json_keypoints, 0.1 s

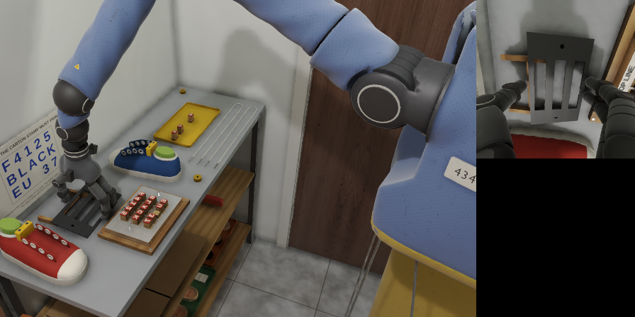R 420 -887 851, 3 -8 -100, -35 93 -9, 109, tips 0 -66 177, 15 65 178, -15 65 178. Base. Camera 856 -39 1670, -64 -47 -60, -61 80 2
{"arm": {"points": [416.1, -877.5, 970.5, 442.2, -947.3, 856.5, 396.9, -827.2, 845.4], "thumb": [0.0, -66.3, 176.9], "index": [15.2, 65.1, 178.1], "middle": [-15.2, 65.1, 178.1]}, "base": [0.0, 0.0, 0.000]}

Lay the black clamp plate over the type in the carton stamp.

{"arm": {"points": [417.1, -878.6, 973.7, 442.9, -947.5, 859.0, 397.4, -826.9, 849.1], "thumb": [0.0, -66.4, 176.9], "index": [15.2, 65.5, 178.0], "middle": [-15.2, 65.5, 178.0]}}
